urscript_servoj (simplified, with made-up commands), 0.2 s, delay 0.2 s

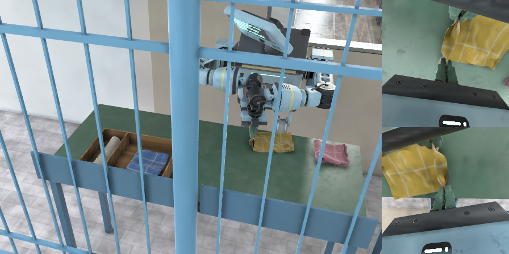R joints 132 22 -89 113 97 -89 78, 428 -33 85, 6 3 -100, 22 -97 -2, 4. L joints 129 8 -89 79 100 -94 -96, 522 -13 83, -6 0 -100, -21 98 2, 3. Torso joints 338. Base. Camera 2028 120 1170, -79 -22 -58, -27 96 0
right: servoj([2.2984, 0.3804, -1.5593, 1.9687, 1.6846, -1.5469, 1.3666])
right: rq_move(246)
left: servoj([2.2475, 0.1357, -1.5555, 1.3734, 1.7368, -1.6474, -1.6797])
left: rq_move(249)
set_torso([0.338])
set_base([0.000, 0.000, 0.0000])

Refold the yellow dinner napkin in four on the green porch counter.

right: servoj([2.3478, 0.2542, -1.5522, 1.8912, 1.7314, -1.5602, 1.4357])
right: rq_move(240)
left: servoj([2.2670, 0.2585, -1.5269, 1.5080, 1.7576, -1.6651, -1.6818])
left: rq_move(255)
set_torso([0.337])
